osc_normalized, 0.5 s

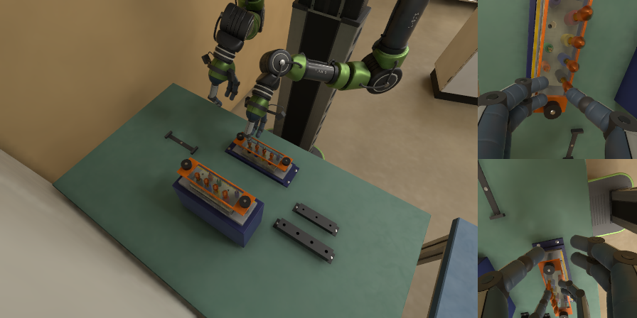R 358 -133 172, 0 0 -100, -99 13 0, 30, tips 0 -24 146, 12 23 146, -12 23 147. L 393 2 105, 22 1 -98, 97 6 22, 21, tips 0 19 144, 12 -19 146, -12 -19 147. Base. Camera 825 255 763, -43 -31 -85, -56 83 -2

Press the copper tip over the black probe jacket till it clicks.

[0.005, -0.001, -0.002, 0.000, 0.000, 0.000, 0.52, 0.000, 0.000, 0.000, 0.000, 0.000, 0.000, 0.000, 0.000, 0.000, -0.037, 0.154, 0.298, -0.005, 0.057, 0.015, 0.31, 0.000, 0.036, -0.002, 0.000, -0.028, 0.000, 0.000, -0.032, 0.000, 0.000, 0.000, 0.000]
